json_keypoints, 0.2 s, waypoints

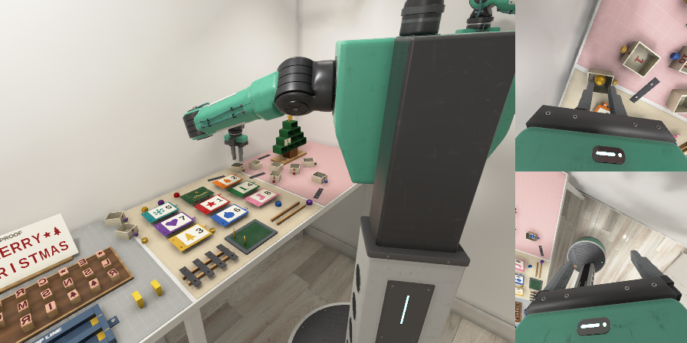R 492 -302 1245, 0 0 -100, 0 -100 0, 110. L 591 585 840, 0 1 -100, -29 -96 -1, 29. Base. Camera -631 201 1366, 88 20 -43, 20 -98 -6
{"right": {"points": [492.1, -302.4, 1364.6, 491.8, -237.5, 1244.6, 491.8, -367.5, 1244.7]}, "left": {"points": [591.5, 584.1, 959.8, 584.1, 561.7, 839.6, 598.0, 608.3, 839.9]}, "base": [0.0, 0.0, 0.000]}

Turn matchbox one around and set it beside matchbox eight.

{"right": {"points": [492.1, -302.6, 1364.7, 491.9, -237.5, 1244.7, 491.9, -367.5, 1244.6]}, "left": {"points": [601.4, 558.8, 964.9, 584.2, 518.6, 844.7, 617.5, 600.7, 845.2]}, "base": [-0.2, 0.0, 0.000]}
